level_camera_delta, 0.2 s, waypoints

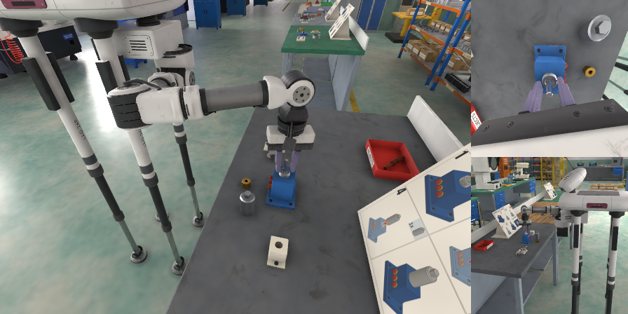R 127 421 495, 0 100 0, -100 0 0, 30. Base. Camera 520, -2 61 79, 100 3 0

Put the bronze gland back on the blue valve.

R500487500500497500500 B500500500
